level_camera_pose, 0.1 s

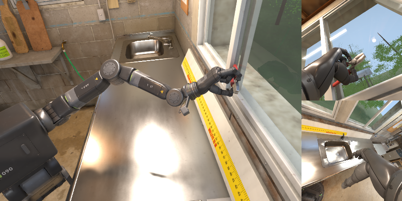R -397 186 309, 0 100 0, 74 0 -68, 96, tips 15 -12 123, 21 106 124, 4 106 125, -13 107 122, -28 104 102. L 266 364 531, 97 17 -15, -17 98 -1, 14, tips 20 -25 107, 20 -65 108, 6 -45 63, -10 -43 56, -22 -42 51. Camera 1789, -6 61 79, 100 9 0
R401547327500600500574500432096t500500500i500500500m500500500r500500500l500500500 L566591383597517485483598499014t500500500i500500500m500500500r500500500l500500500

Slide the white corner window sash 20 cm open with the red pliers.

R400547327500600500573500432096 L566590391598517486483599499000t500483492i501520488
